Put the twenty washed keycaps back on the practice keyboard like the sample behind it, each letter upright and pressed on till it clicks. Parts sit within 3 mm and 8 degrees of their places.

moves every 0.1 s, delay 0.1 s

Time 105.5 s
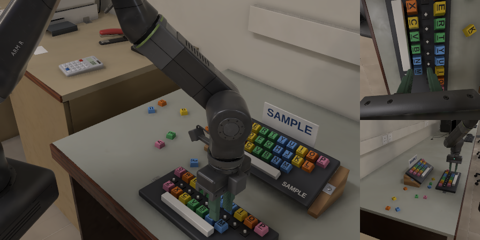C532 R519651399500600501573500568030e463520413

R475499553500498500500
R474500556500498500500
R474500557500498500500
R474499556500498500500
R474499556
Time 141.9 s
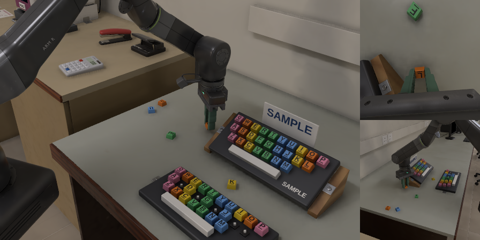C532 R520659496500600500475500597020e458538466

R497473482500527500500
R497477477500534500500
R497483475500539500500
R497490474500541500500
R497495473500541500500
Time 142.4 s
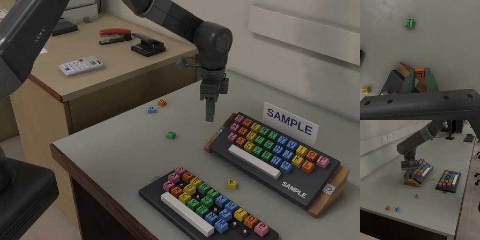C532 R519647486500600500528500596020e455528458

R497498473500541500500
R498499474500541500500
R498499474499541500500
R499499474499541500500
R499499473500541500500
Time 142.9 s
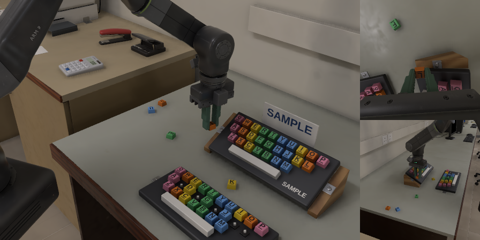C532 R519646472500600500587500550020e455523451

R499499473500541499500
R499499474500542500500
R499499474500542500500
R500499474500541500500
R501499474500541500500
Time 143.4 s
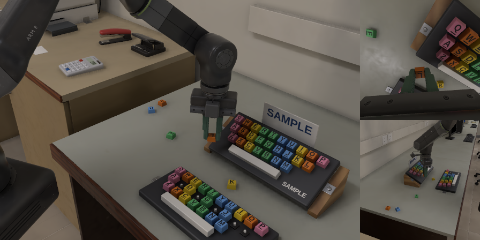C532 R519646458500600500597500475020e456521444

R501499474500541500500
R501499474499541500500
R501499474499541500500
R501499474500541500500
R502499474500541499500
